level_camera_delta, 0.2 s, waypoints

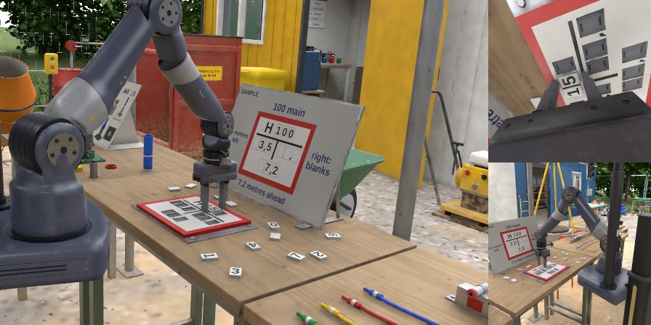R -54 459 1343, 0 100 0, -80 0 -60, 45. Base. Camera 486, 1 24 97, 100 -6 0

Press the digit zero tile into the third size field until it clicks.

R500499500500500500500 B500500500
